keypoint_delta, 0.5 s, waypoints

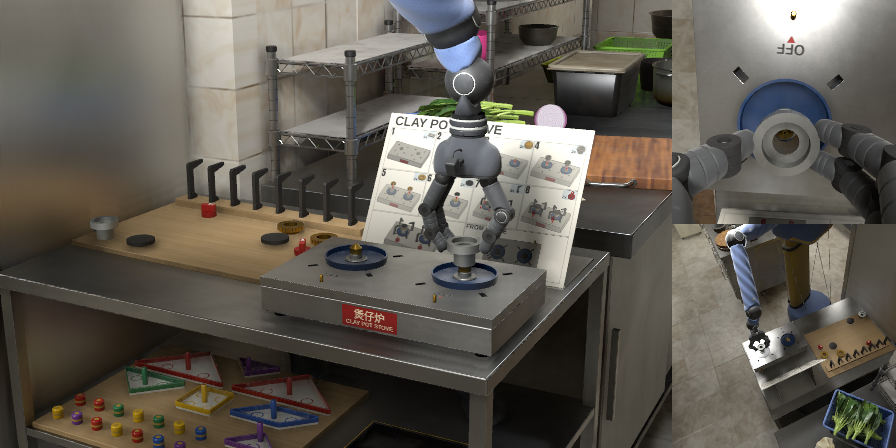R 205 529 1628, 0 100 0, -87 0 48, 48, tips 0 -36 176, 15 35 178, -15 34 178. Base. Camera 1450, -1 29 96, 100 2 0

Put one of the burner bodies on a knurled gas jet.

R506504505479500501505498486t500519495i500485496m500486496 B500500500
